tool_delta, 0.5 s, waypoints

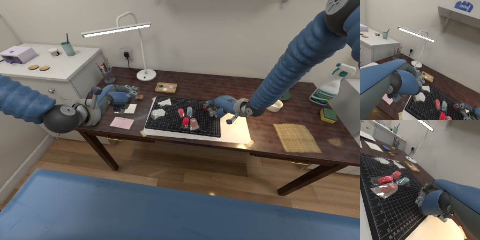R 229 702 616, -7 99 15, -40 -16 90, 0, tips 56 124 151, 50 176 193, 9 64 103, -19 60 95. L -190 474 501, 69 63 34, 46 -3 -89, 0, tips 56 -124 152, 49 -169 198, 9 -65 103, -18 -60 95. Camera 704, 0 76 65, 100 0 0

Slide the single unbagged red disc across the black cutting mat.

R501502488500499499500t500500500i500498502m500500500r500500500 L501493508495498508500t500500499i500493496m500500500r500500500
